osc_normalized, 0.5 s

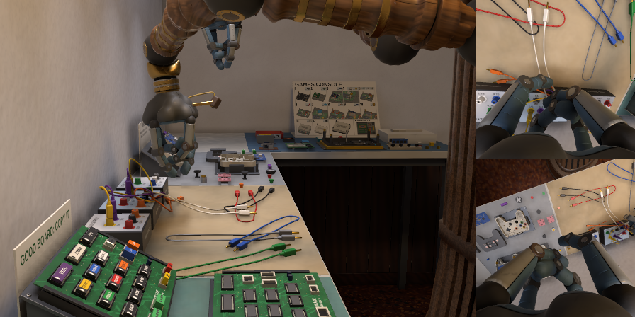R 519 -497 367, -7 13 -99, 90 44 0, 0, tips 0 20 148, 20 0 179, 0 -24 107, -19 0 179. L 642 -96 126, -13 11 -99, -76 63 17, 0, tips 0 -20 150, 20 0 179, 0 24 108, -20 0 179. Base. Camera 581 1174 383, -6 -98 -18, -100 6 0

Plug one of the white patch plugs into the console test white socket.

[0.000, 0.000, 0.000, 0.000, 0.000, 0.000, 1.00, 0.000, 0.002, 0.013, 0.000, 0.000, 0.000, 0.000, 0.000, 0.000, 0.000, 0.000, 0.000, -0.333, -0.102, -0.142, 0.219, 0.345, 0.375, 1.00, 0.000, 0.003, -0.010, 0.000, 0.000, 0.000, 0.000, 0.000, 0.000, 0.000, 0.000, 0.000, 0.000, 0.000, 0.000]
